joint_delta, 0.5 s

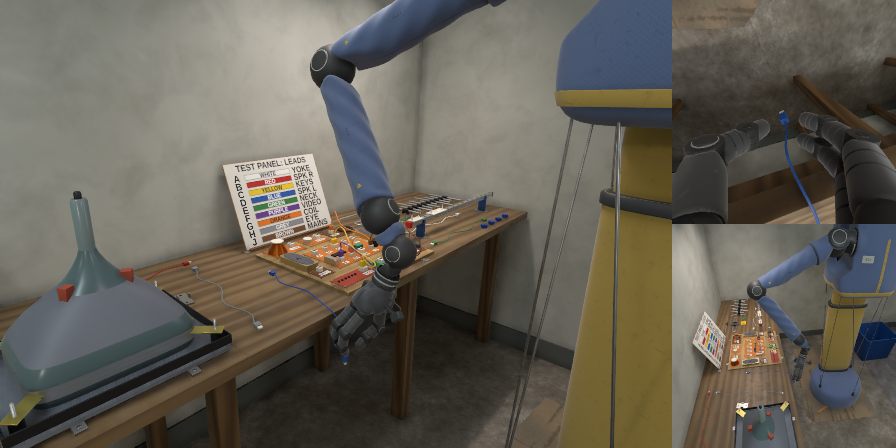R joints 39 64 -112 109 -11 -59 109, 371 -483 657, 26 -29 -92, 96 -2 28, 37, tips 0 -31 176, 15 29 178, -15 29 178. Torso joints 920. Base. Camera 960 195 1232, -59 -75 -29, -78 62 0

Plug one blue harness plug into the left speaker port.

R492492508463498535505490t500507499i500495500m500495499 B500500500
